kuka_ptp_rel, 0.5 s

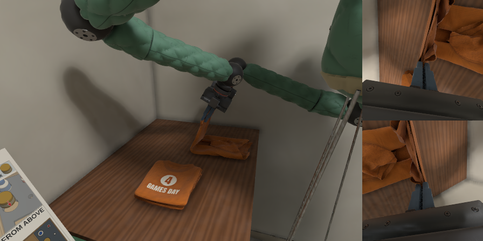R joints 7 24 -22 117 26 -84 -87, 672 -169 170, 40 23 -89, 78 43 46, 4. L joints 77 16 -116 112 45 -88 47, 604 -46 168, 41 22 -88, -77 -43 -47, 3. Torso joints 942. Base. Camera 26 562 501, 71 -59 -38, -65 -76 -4

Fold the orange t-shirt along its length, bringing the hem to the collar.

R: PTP_REL {A1 -6.59, A2 2.45, A3 2.58, A4 3.83, A5 -0.35, A6 6.61, A7 -0.94}
R: GRIP(0.0)
L: PTP_REL {A1 -1.61, A2 -4.34, A3 -2.18, A4 0.72, A5 -3.07, A6 -5.42, A7 5.43}
L: GRIP(0.0)
